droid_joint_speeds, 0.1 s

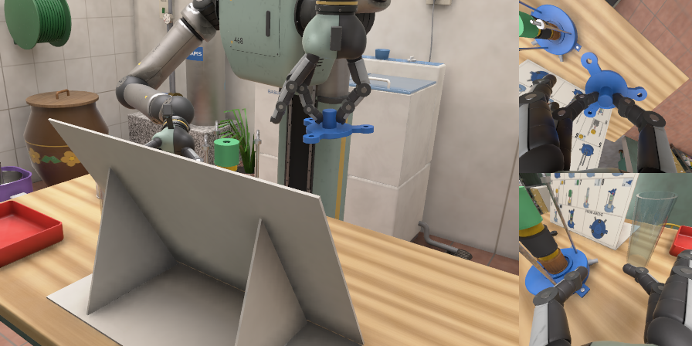R joints 42 24 -79 113 2 -40 138, 499 179 78, 57 74 -34, 79 -61 1, 53, tips 0 -37 145, 23 101 131, 0 34 147, -23 101 131. L joints 0 133 -3 111 -69 38 70, 397 493 258, -1 0 -100, -68 73 1, 15, tips 0 17 144, 23 -77 145, 0 -15 146, -23 -81 144. Torso joints 648. Camera 969 977 438, -62 -70 -35, -75 66 2

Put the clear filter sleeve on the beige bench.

[0.27, 0.11, 0.16, 0.06, -0.83, 0.57, 0.40, 0.55, 0.000, 0.000, 0.000, 0.000, 0.000, 0.000, 0.000, 0.000, 0.000, 0.000, 0.000, 0.000, 0.00, 0.00, 0.00, 0.00, 0.00, 0.00, 0.00, 0.99, 0.000, 0.000, 0.000, 0.000, 0.000, 0.000, 0.000, 0.000, 0.000, 0.000, 0.000, 0.000, 0.000]
